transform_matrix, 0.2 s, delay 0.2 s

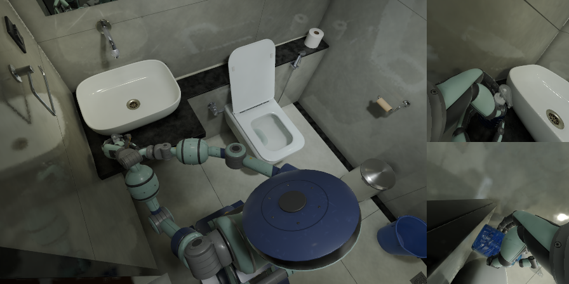R 655 352 49, 89 43 -13, -44 90 -2, 63, tips 15 9 124, 21 87 125, 4 87 125, -13 87 122. L 662 355 118, 70 -31 -64, -33 -94 9, 27, tips 14 -29 123, 24 -65 125, 8 -77 125, -10 -43 55. Camera 17 265 1094, 40 -27 -87, -46 -88 6
right matrix: -0.112 -0.441 0.891 0.655 -0.074 0.898 0.435 0.352 -0.991 -0.017 -0.133 0.049; gripper: 0.063; thumb: 0.015 0.009 0.124; index: 0.021 0.087 0.125; middle: 0.004 0.087 0.125; ring: -0.013 0.087 0.122
left matrix: 0.629 -0.331 0.703 0.662 -0.148 -0.939 -0.310 0.355 0.763 0.091 -0.640 0.118; gripper: 0.027; thumb: 0.014 -0.029 0.123; index: 0.024 -0.065 0.125; middle: 0.008 -0.077 0.125; ring: -0.010 -0.043 0.055

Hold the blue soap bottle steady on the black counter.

right matrix: -0.114 -0.441 0.890 0.656 -0.072 0.898 0.435 0.352 -0.991 -0.015 -0.134 0.049; gripper: 0.048; thumb: 0.017 0.038 0.120; index: 0.021 0.071 0.124; middle: 0.004 0.077 0.123; ring: -0.012 0.083 0.122
left matrix: 0.539 -0.634 0.554 0.661 -0.353 -0.767 -0.536 0.357 0.765 0.093 -0.637 0.119; gripper: 0.012; thumb: 0.016 -0.040 0.121; index: 0.022 -0.056 0.122; ring: -0.010 -0.042 0.056
